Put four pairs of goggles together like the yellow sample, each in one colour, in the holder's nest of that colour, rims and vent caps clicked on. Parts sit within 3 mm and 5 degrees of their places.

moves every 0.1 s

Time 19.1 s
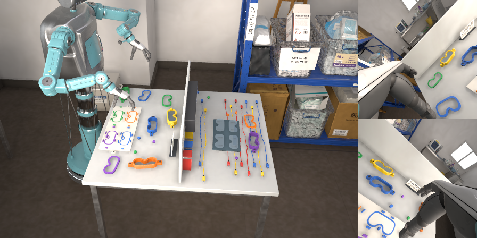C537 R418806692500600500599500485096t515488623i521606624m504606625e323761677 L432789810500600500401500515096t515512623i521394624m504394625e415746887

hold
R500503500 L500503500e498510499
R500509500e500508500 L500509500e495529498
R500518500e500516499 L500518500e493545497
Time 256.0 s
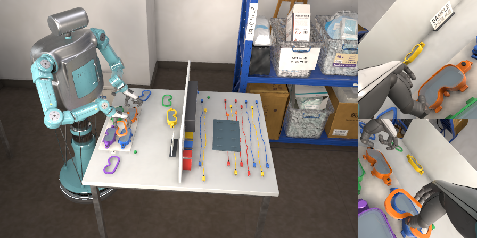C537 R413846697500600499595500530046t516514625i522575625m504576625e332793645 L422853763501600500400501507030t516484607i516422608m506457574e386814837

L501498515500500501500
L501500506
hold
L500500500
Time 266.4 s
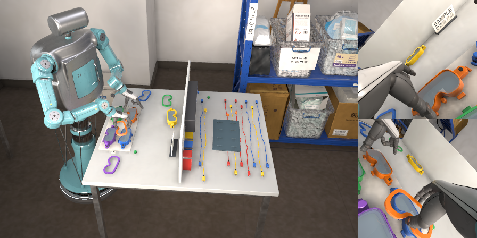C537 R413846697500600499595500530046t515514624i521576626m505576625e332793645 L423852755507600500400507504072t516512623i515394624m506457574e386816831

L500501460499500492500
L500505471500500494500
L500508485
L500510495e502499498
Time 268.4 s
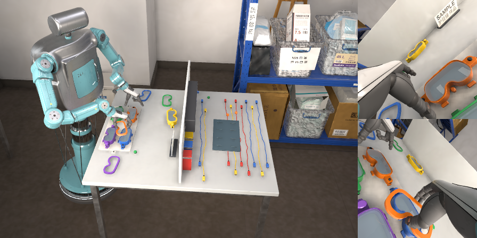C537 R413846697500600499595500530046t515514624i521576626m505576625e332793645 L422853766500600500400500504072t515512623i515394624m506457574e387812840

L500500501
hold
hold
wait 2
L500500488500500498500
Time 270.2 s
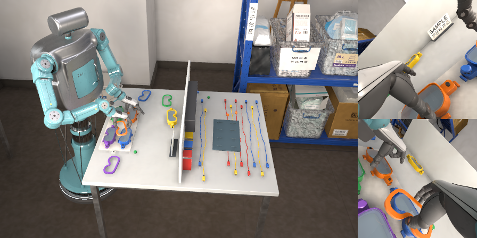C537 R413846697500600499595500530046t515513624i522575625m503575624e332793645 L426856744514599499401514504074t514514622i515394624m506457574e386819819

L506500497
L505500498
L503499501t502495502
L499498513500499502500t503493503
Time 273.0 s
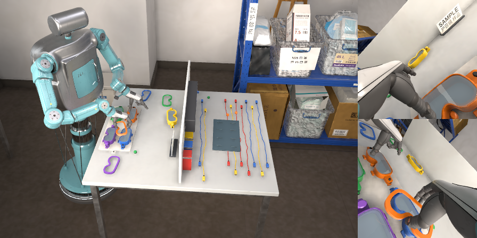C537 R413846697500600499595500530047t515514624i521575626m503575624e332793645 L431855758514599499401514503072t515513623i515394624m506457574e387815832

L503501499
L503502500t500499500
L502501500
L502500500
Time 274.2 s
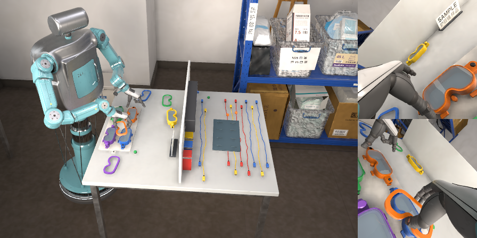C537 R413846697500600499595500530047t515514624i521575626m503575624e332793645 L425853764503600500400503503071t515512623i515394624m506457574e387813837

L487497511500500506500
L495499504
hold
hold
hold
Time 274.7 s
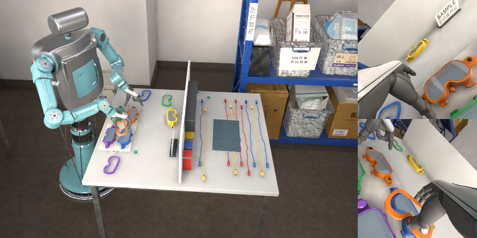C537 R413846697500600499595500530047t515514624i521575626m503575624e332793645 L422853766499600500400500503071t515512623i515394624m506457574e386812840

R502501511500502501500t500511499i500494499m501496500 L503499510500501500500
R505501524501504501500t500510499 L507497521500503500500
R508502539500507502500e523514524 L511496536500505500500
R510503548500509503500i500495499 L513495545500506500500
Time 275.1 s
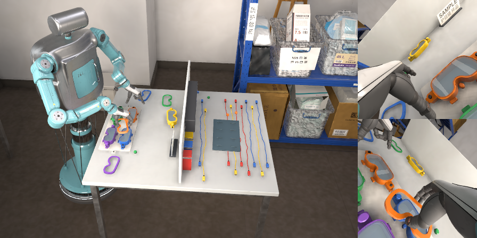C537 R414847705498600500597501525047t515514624i521575625m504576625e337796650 L425852774500600500400500507071t515512623i515394624m506457574e387807849

R511503555500510503500t500509499 L514494551500507500500e511445554
R511503559500510503500 L515493554500507499500e514432552
R511503560499510503500 L516493556500507499500e518420545
R511504559499510503500 L516493555500507500500
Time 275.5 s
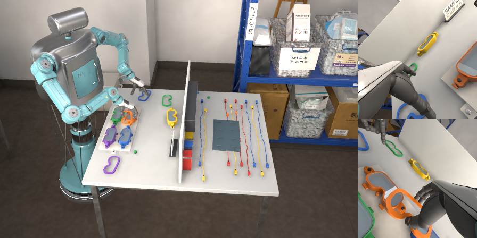C537 R419848729494600500599506511047t515513624i521575625m504576625e350803670 L431849796501600500401501517071t515512623i515394624m506457574e393780870

R511506555499510502500e524504554 L515493550501507500500
R510508548500509502500e524493544 L513493543501507500500
R506511533500506501500e520489528 L510495533500505500500
R504513518500503501500e513491514 L507496524500503500500
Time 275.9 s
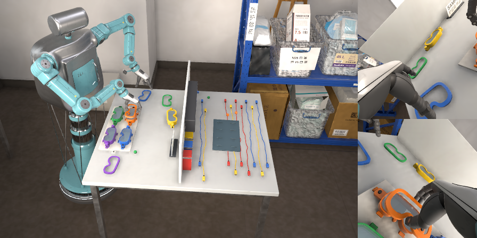C537 R423851749490600500600510498047t515513624i521575625m504576625e360802688 L436847814500600500403500526071t515512623i515394624m506457574e406746871

R501511507e506496505 L503498513
R500506502
L500500500
hold
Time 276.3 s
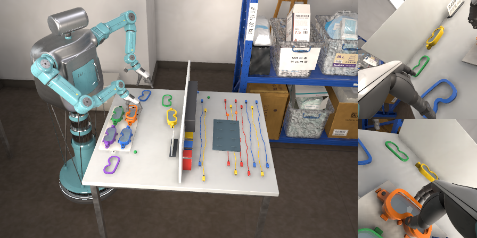C537 R423854751490599500599510497047t515513624i521575625m504576625e362801690 L437846817501600500404501527071t515512623i515394624m506457574e408741869

hold
hold
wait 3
R501502500499500499500t501512499i499494499
R501504500498500499500
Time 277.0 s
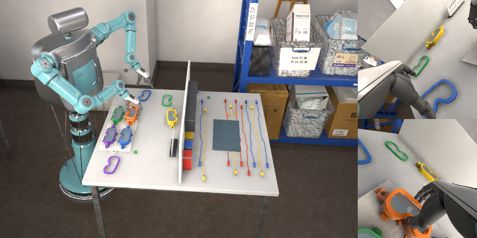C537 R423855750491600499600509497047t515514624i521575625m504576625e362801690 L437846817501600500404501527071t515512623i515394624m506457574e408741869

R501506501m500495498
R500506501499500500500
R500504500
R499502500
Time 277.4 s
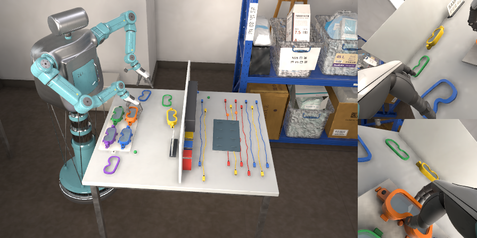C537 R423857751491600498600509497046t515514624i521575625m504575625e361801691 L437846817501600500404501527071t515512623i515394624m506457574e408741869

R497501500
R496501500
R496501500500500496500
R497502500500500493500
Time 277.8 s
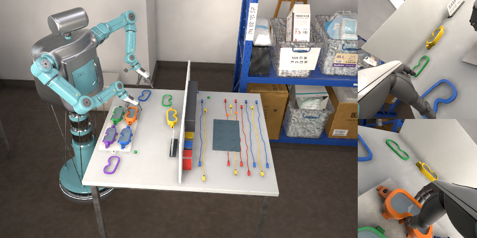C537 R422857751494600498600506497046t516514624i521576625m504575625e360802691 L437846817501600500404501527071t515512623i515394624m506457574e408741869

R498503500500500493500
R500503500500500494500
hold
hold
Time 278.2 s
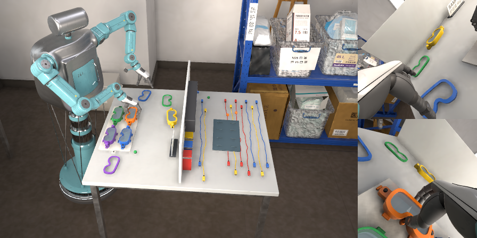C537 R422858751501600498600499497046t516514624i520575625m504575625e358804689 L437846817501600500404501527071t515512623i515394624m506457574e408741869

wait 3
Rt500506500i500497500m500498500
Rt499500500i500499500m500499500
Rt500499500i500501500m500501500
Rt500499500i500502500m500502500
Rt500498500i500503500m500503500
Rt500498500
hold
Rt500501500i500502500m500502500
Ri500502500m500502500
Rm500502500
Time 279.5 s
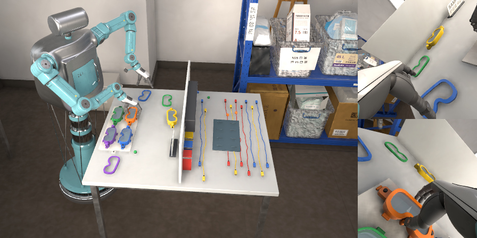C537 R422858751501600498600499497054t515511624i521580625m504580625e358804689 L437846817501600500404501527071t515512623i515394624m506457574e408741869

R500498500t500501500
R500495500
R502493499t500502500i500499500
R505493499500500502500t500506500i500496500m500498500
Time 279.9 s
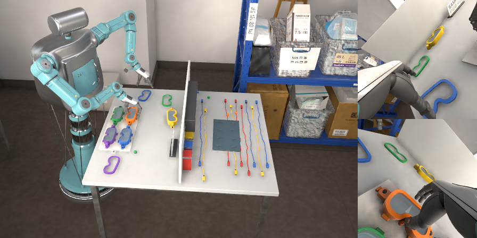C537 R422856751501600498600499497054t515512624i521581625m504581625e359803689 L437846817501600500404501527071t515512623i515394624m506457574e408741869

R507495498501500504500t500502500i500499500m500500501
R508498498502500505500t500505500i500497500m500498500
R507501498t500499500i501501500m500499500
R504505499
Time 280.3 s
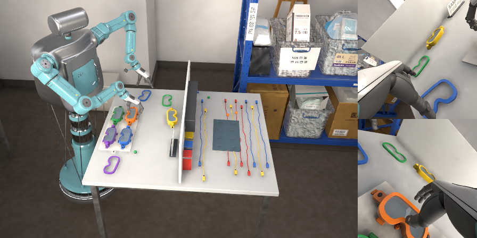C537 R425855750496600500600504497047t516516625i521578625m504580625e361802690 L437846817501600500404501527071t515512623i515394624m506457574e408741869

R501507500500500501500
R500508500
R499510500
R499513499
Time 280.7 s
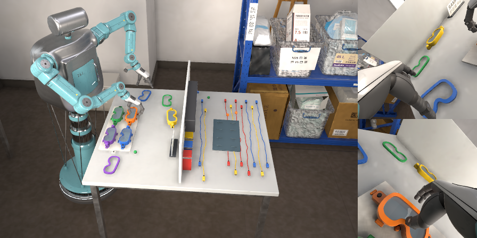C537 R426856750495600500600505498051t514513624i522579625m504579625e361801691 L437846817501600500404501527071t515512623i515394624m506457574e408741869

R498516499
R497518498e497503500
R497519498t502502501
Rt504503501
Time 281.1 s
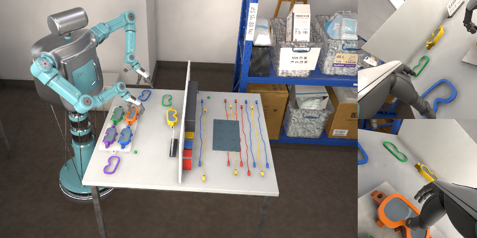C537 R426857751493600501600507498052t512512624i522579625m504579625e362801691 L437846817501600500404501527071t515512623i515394624m506457574e408741869

R496514496
R496506496t505505501
R497498497t505504501
R498490498t504503501
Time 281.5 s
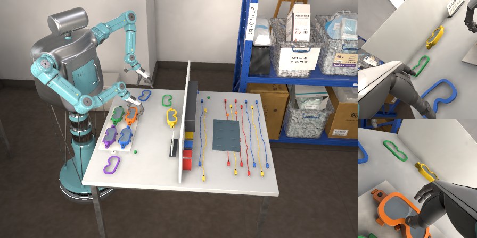C537 R426857750493600500600507498049t516515625i522579625m504579625e362801690 L437846817501600500404501527071t515512623i515394624m506457574e408741869

R499487500t502501500
R500491500500500498500t499499500
Rt498498499
hold
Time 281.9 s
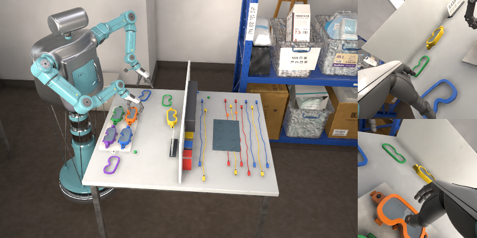C537 R425853750495600500600505497049t516515624i522579625m504579625e362801689 L437846817501600500404501527071t515512623i515394624m506457574e408741869

hold
Rt499499500
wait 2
Lm500500501
Li502500500m500499511
Li504500500m498486534
Li505499500m498463546
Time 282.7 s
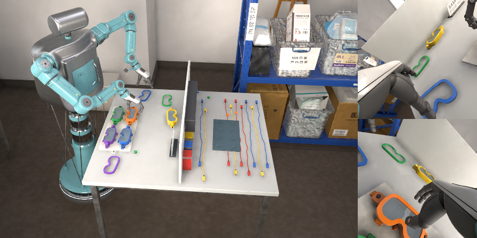C537 R425853750495600500600505497050t515514624i522579625m504579625e362801689 L437846817501600500404501527071t515512623i517397625m506455590e408741869

Lm498443536
Li502497499m500452515
Lm500472501
Lm500490499
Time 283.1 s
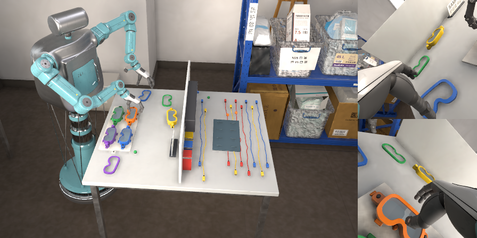C537 R425853750495600500600505497050t515514624i522579625m504579625e362801689 L437846817501600500404501527096t515511623i521397625m504397625e408741869

Lt500501500
R499500494t500495500i500505500m500505500 L500505500t500493501i500504500m500507500
R497500484 L500513500500501501500t500487501i500510500m500512500
R495501469500501500500 L500522500t500485501i500509500m500512500
